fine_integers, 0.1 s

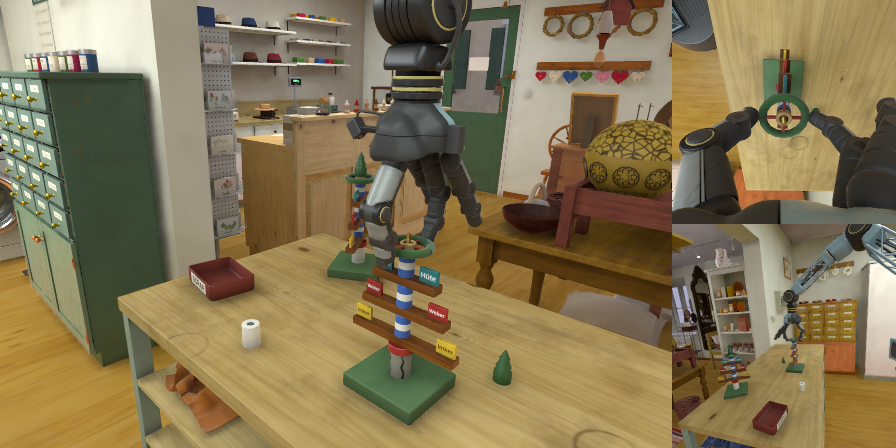R 465 -586 229, 1 0 -100, 92 -39 1, 67, tips 0 -47 176, 30 119 161, 0 44 178, -30 119 162. Camera -91 -700 431, 89 34 -31, 37 -93 1
46498,-58575,22919,26126,17247,140,6749,0,-4652,17560,3034,11948,16102,0,4427,17780,-3034,11934,16162

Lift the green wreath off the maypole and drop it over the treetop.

46502,-58602,25112,26122,17246,139,5239,0,-3905,17511,3034,11147,16697,0,3251,17678,-3034,11161,16739
